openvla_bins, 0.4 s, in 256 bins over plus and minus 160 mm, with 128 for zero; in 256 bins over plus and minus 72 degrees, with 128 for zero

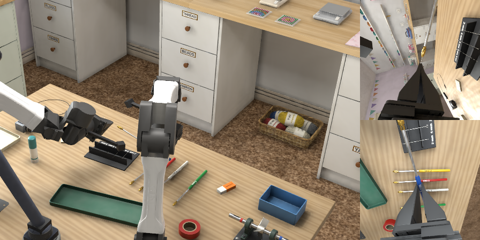R -96 74 1786, -12 75 65, 41 -56 72, 8. L -218 9 1795, 30 -31 90, -46 79 42, 0. Camera 1978, 3 -83 -56

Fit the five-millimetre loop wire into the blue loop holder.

128 128 128 128 128 128 0 128 128 128 128 128 128 60
